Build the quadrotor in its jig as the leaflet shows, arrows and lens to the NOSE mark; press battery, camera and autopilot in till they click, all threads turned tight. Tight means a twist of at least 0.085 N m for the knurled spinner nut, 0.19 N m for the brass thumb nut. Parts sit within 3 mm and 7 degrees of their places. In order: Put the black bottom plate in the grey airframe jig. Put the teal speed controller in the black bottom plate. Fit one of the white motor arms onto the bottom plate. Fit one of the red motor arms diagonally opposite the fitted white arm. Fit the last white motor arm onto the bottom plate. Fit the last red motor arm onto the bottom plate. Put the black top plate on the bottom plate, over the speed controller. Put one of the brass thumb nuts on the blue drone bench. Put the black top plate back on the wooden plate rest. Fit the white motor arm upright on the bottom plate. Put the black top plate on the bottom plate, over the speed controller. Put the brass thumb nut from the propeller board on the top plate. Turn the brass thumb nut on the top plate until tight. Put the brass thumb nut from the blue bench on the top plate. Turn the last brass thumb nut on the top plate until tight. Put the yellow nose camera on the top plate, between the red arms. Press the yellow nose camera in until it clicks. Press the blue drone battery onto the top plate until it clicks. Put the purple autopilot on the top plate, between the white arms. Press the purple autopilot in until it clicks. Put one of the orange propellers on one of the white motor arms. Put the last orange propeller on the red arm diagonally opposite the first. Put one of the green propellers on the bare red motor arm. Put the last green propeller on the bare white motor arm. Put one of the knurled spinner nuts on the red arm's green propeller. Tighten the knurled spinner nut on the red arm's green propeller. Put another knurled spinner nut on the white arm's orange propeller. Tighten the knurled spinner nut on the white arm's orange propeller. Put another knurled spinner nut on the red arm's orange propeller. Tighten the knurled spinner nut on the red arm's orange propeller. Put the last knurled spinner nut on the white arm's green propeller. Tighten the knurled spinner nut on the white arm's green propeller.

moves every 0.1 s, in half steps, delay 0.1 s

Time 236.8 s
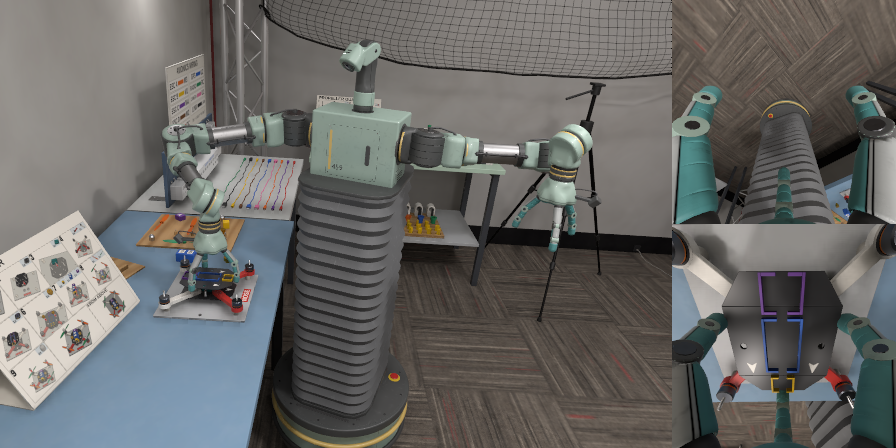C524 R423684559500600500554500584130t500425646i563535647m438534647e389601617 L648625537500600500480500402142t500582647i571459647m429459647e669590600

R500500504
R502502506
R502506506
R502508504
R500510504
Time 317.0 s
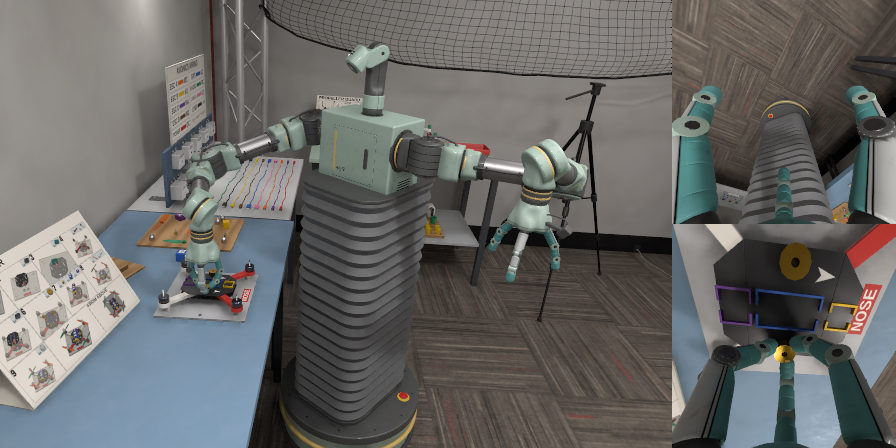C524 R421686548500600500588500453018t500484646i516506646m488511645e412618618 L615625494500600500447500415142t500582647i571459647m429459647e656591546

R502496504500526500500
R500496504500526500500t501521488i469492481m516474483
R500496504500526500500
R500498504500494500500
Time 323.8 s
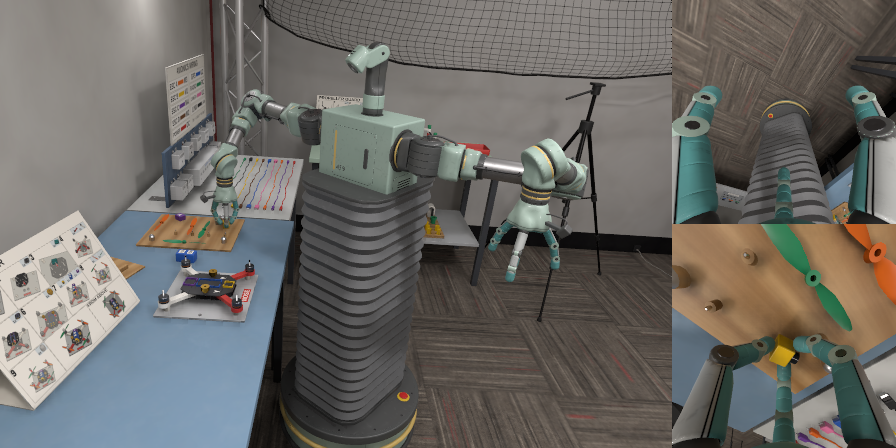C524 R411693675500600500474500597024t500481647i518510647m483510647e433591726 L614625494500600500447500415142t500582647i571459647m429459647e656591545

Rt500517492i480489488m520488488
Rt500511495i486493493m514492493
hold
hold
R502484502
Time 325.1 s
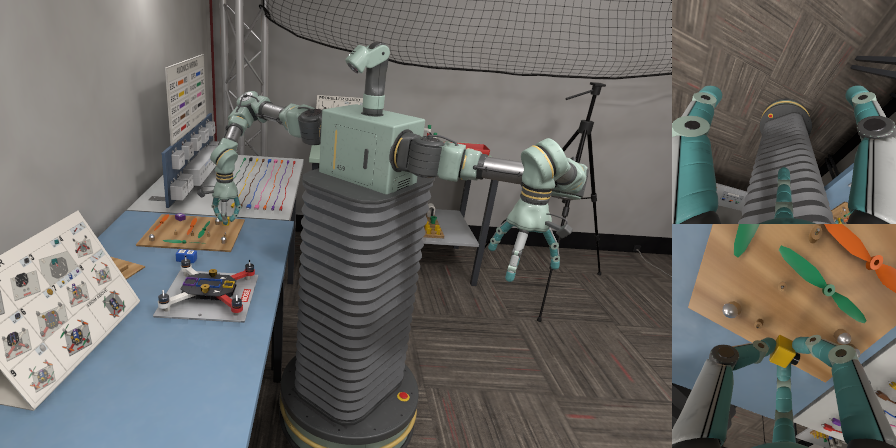C524 R414684661500600500498500600023t500482646i517510646m483510646e427592721 L615625494500600500447500415142t500582647i571459647m429459647e656591545

R536472342500576500500t500515493i481490489m520489489
R538476342500576500500i480489488m521489488e406524345
R538478340500576500500e416524337
R536480340500576500500i480490489e428520325
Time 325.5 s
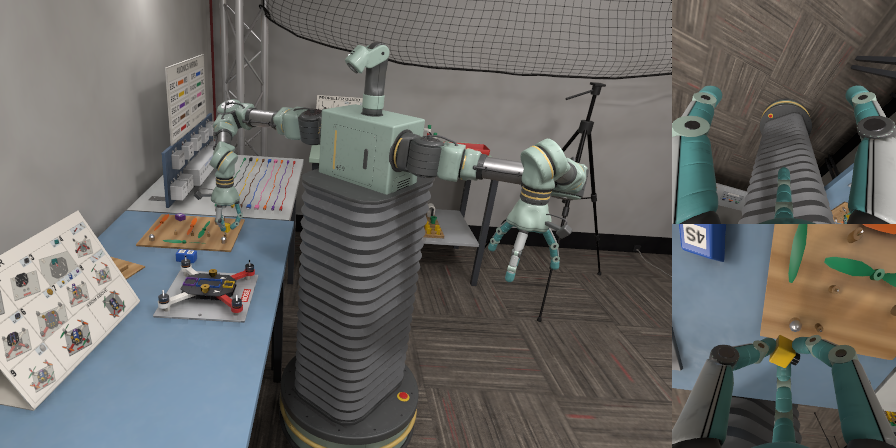C524 R420679633500600500541500591022t500482646i517510646m483510646e409598695 L614625494500600500447500415142t500582647i571459647m429459647e656591545

R536482340500578500500
R536484340500578500500
R538486340498578500500
R538488340498576500500
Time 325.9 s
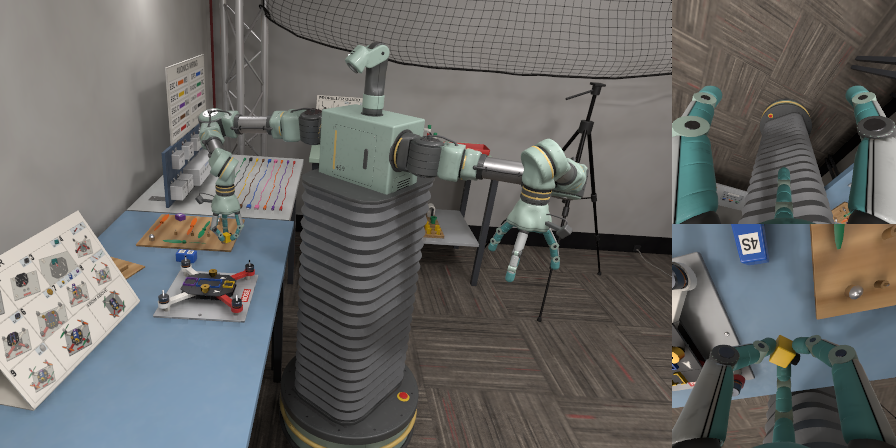C524 R425677608500600501575499567022t500482646i517510646m483510646e401602668 L614625494500600500447500415142t500582647i571459647m429459647e656591546

R538492340498576500500
R538496340500576500500
R536500342500576500500
R534506352500572500500
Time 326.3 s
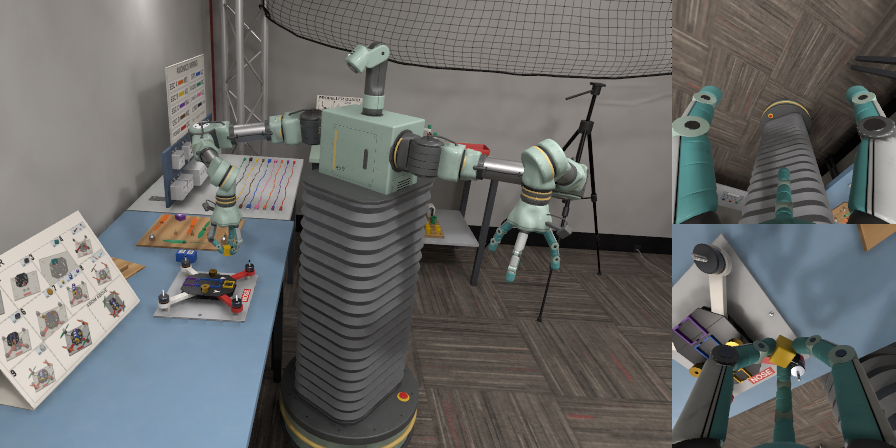C524 R431676582500600501595499532022t500482646i517510646m483510646e402607642 L615625494500600500447500415142t500582647i571459647m429459647e656591546

R529512370498564500500
R523522404498548500500t500513494i482492491m518491490
R515528436498532500500t500510496i485494493m515492493
R508526468
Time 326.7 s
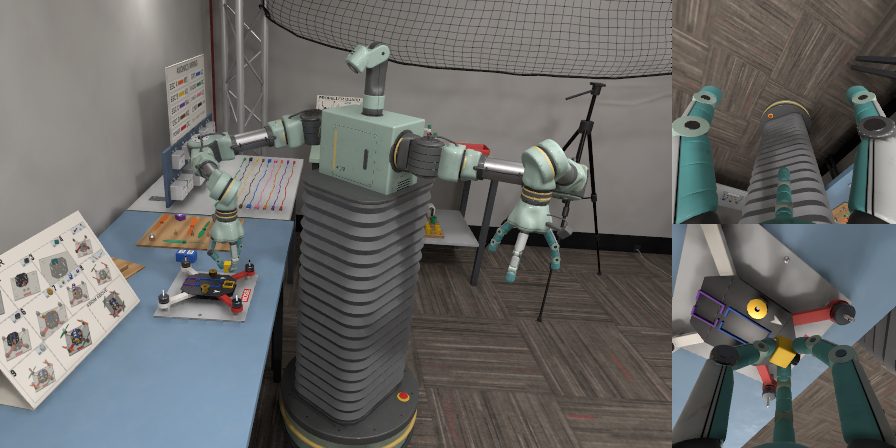C524 R436678562501600501600499499023t500482646i517510646m483510646e407613626 L615625494500600500447500415142t500582647i571459647m429459647e656591546

Rm516492492
R502508498
hold
hold
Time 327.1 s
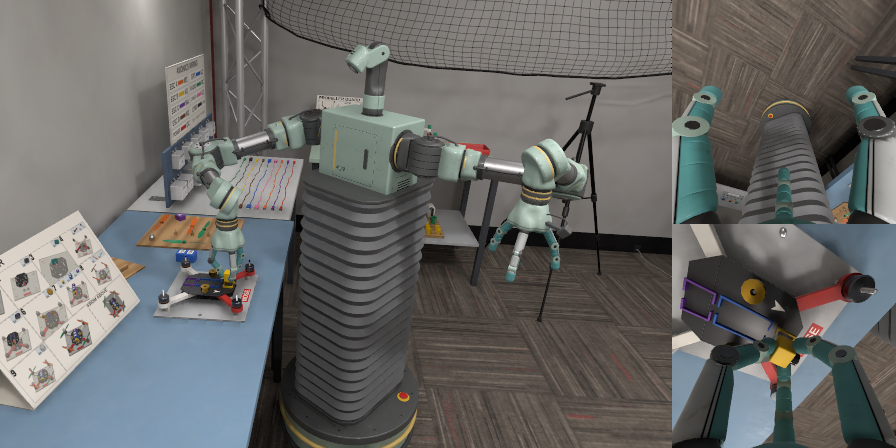C524 R436681559501600500600499494023t500482646i517510646m482510647e408614624 L615625494500600500447500415142t500582647i571459647m429459647e656591546

hold
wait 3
R498496504
hold
hold
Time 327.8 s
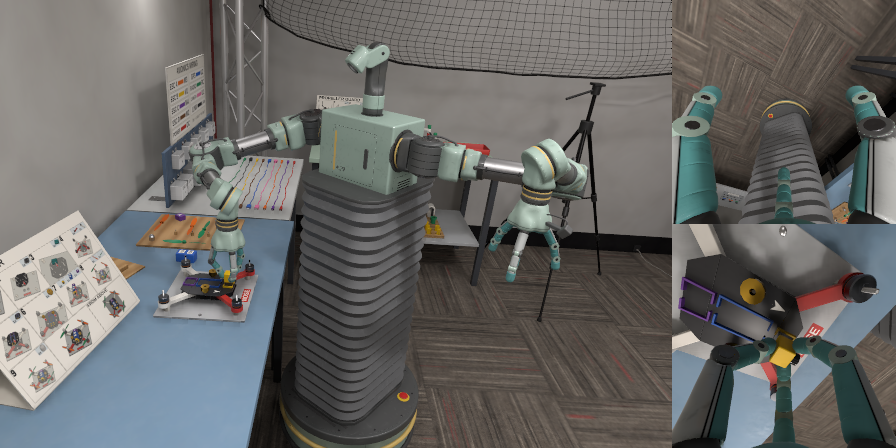C524 R436681560501600500600499494023t500482646i517510646m482510647e408615624 L615625494500600500447500415142t500582647i571459647m429459647e656591546

R498500504496500496500t500515493i480489489m522490488
R498504506488498488500t500516492i479489487m523489486
R498508506484496486500m524489486
R498508506486496488500i478489487
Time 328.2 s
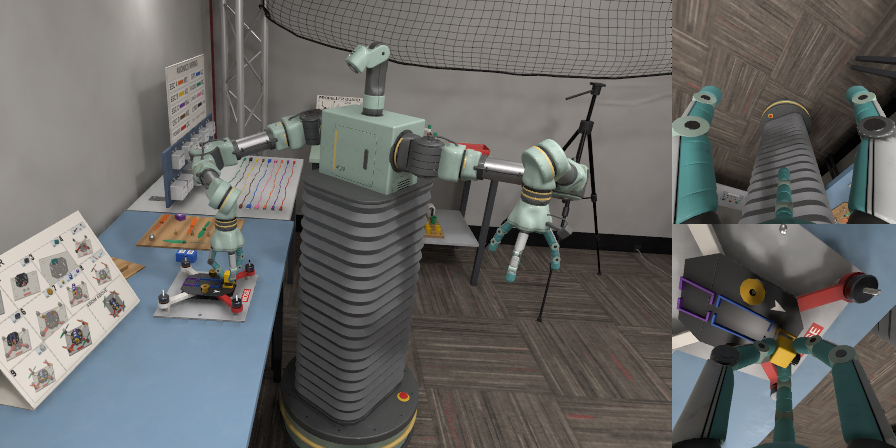C524 R436682560504600498600496495022t500482646i517510646m483510646e408615625 L615625494500600500447500415142t500582647i571459647m429459647e656591546

R496508506
R494504508
R492502510
R492500512
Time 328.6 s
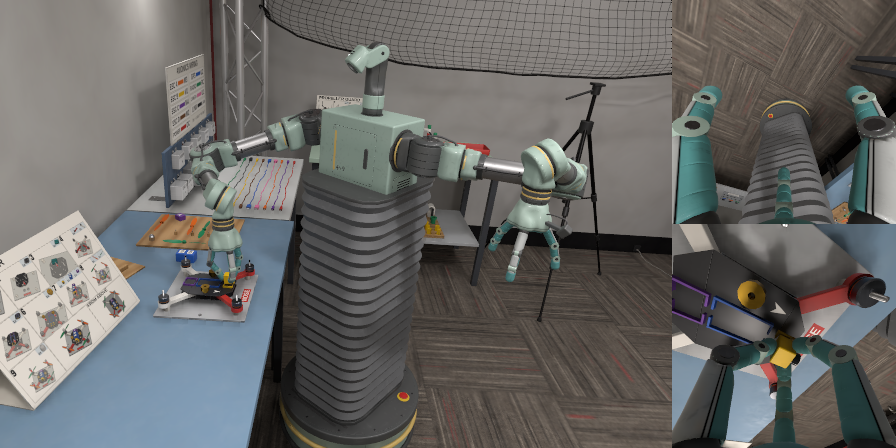C524 R435683560508599493600492496022t500482646i517510646m483510646e407618630 L615625494500600500447500415142t500582647i571459647m429459647e656591546

R494500510502500502500
R498500506504500504500
R502502500508500508500
R508504494512500512500
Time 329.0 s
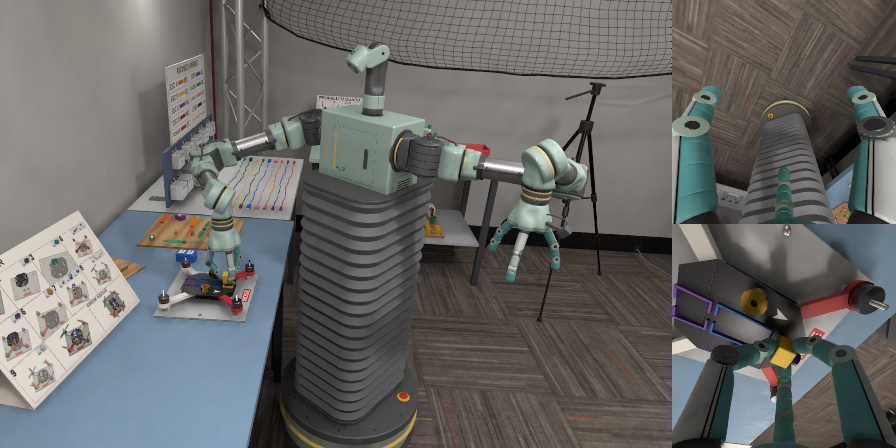C524 R435683561507600494600493496022t500482646i517510646m483510646e407618631 L615625494500600500447500415142t500582647i571459647m429459647e656591546

R510504492512500512500
R508504494510500510500i477489486
Rt500518491i474487484m527486483
Rt500520489i472486481m529485480
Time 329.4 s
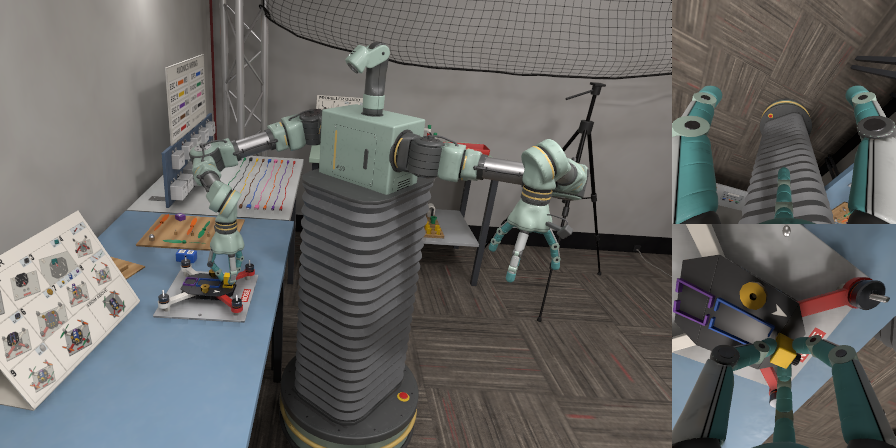C524 R436684560501600500600499496022t500483646i517510646m483510646e408616625 L615625494500600500447500415142t500582647i571459647m429459647e656591546

Rt500522488i470485479m531484478
hold
Rt500521489
R500504504
R500508502
R500512502
R500514502
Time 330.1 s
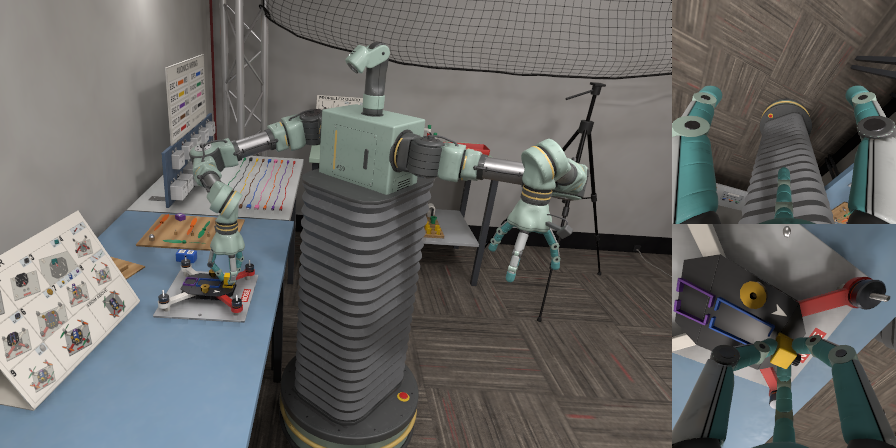C524 R436684560500600501600500496021t500483646i517510645m483510646e409616624 L615625494500600500447500415142t500582647i571459647m429459647e656591546

R500520504
R500526504i470486480m531485479
R500526504t500522487i472484481m529483480
R500526504
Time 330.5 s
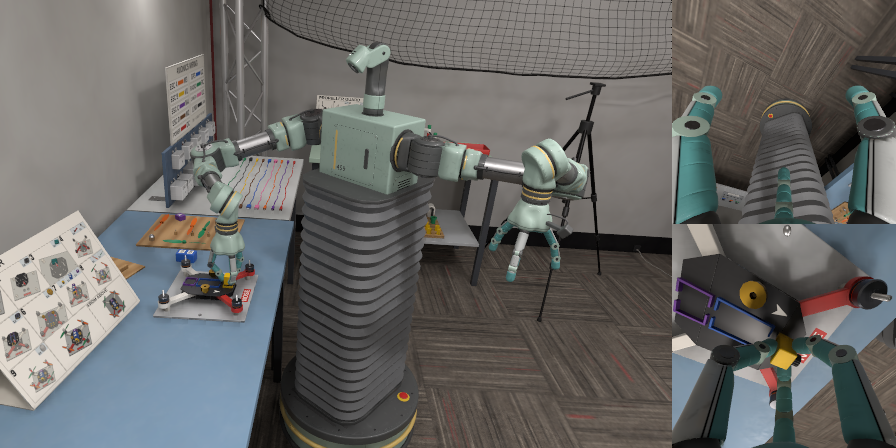C524 R436684560500600500600500496021t500484645i517510645m483510646e409616624 L615625494500600500447500415142t500582647i571459647m429459647e656591545

R500520504
R500512504
R500506504
R500500504
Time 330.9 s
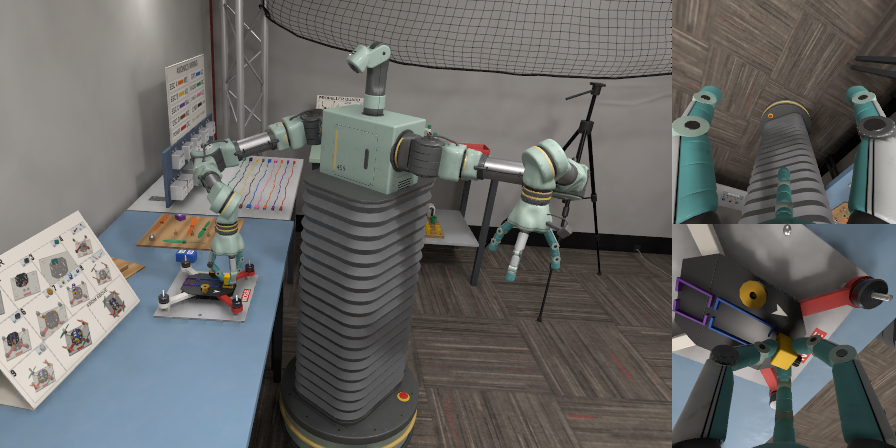C524 R436684560500600500600500496021t500484645i517510645m483510646e409616624 L615625494500600500447500415142t500582647i571459647m429459647e656591545

R500498504
hold
hold
R500504504
R500508504
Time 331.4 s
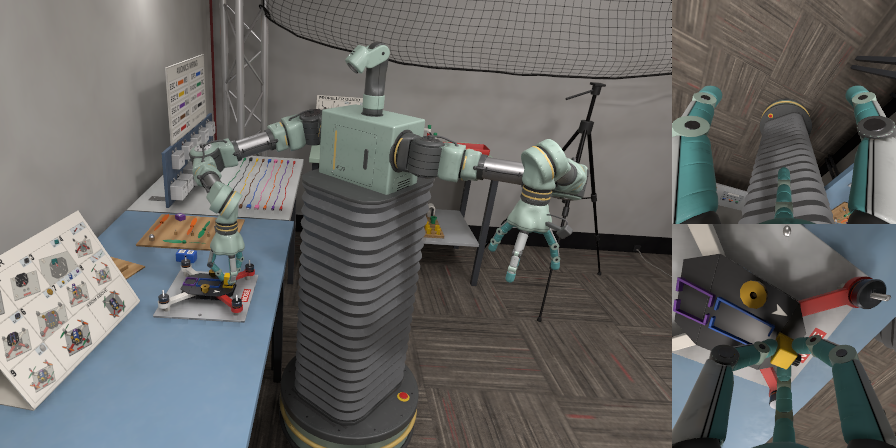C524 R436684560500600501600500496021t500484645i517510645m483510646e409616624 L615625494500600500447500415142t500582647i571459647m429459647e656591546

R500512504
R500516504
R500524504
R500532504
R500534504
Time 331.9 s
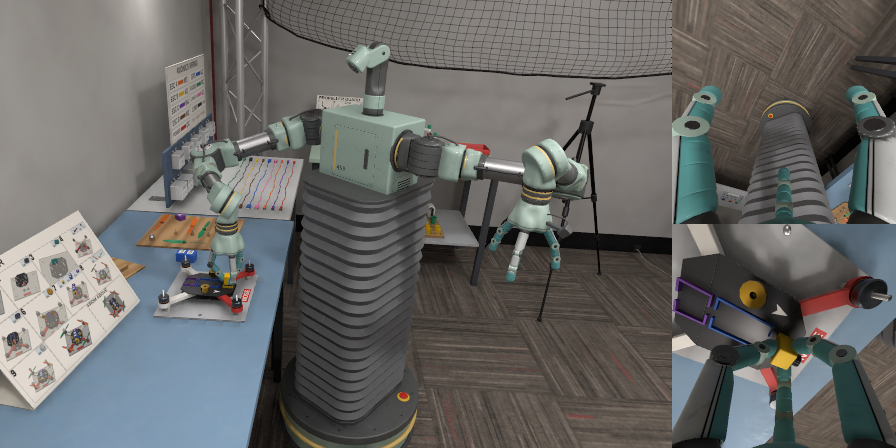C524 R436684560500600500600500496021t500484645i517510645m483510646e409616624 L615625494500600500447500415142t500582647i571459647m429459647e656591546

R500532504
R500520504
R500510506
R500502506
